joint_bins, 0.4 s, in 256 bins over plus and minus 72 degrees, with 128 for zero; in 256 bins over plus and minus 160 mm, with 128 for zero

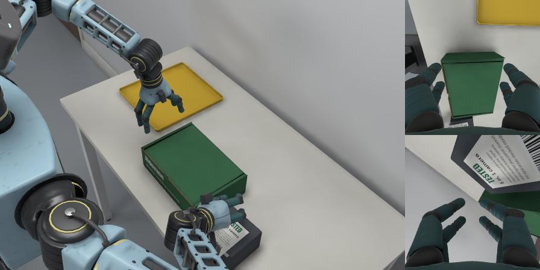R joints 81 71 -125 136 -14 -52 -26, 453 -188 143, 82 22 -53, -51 71 -49, 23, tips 19 -20 132, 19 20 131, -19 20 131, -19 -20 131. L joints 115 39 -127 110 -85 61 65, 471 159 177, 13 -1 -99, 99 0 13, 103, tips 19 59 131, 19 -60 131, -19 -59 131, -19 59 131. Torso joints 732. Base. Camera 23 -629 1020, 42 56 -72, 80 -60 1

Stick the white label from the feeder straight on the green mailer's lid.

96 128 129 128 78 99 109 52 128 128 128 128 128 128 128 128 128 128 128 128 128 129 128 128 128 128 127 234 128 128 128 128 128 128 128 128 128 128 128 128 128 128 128 128
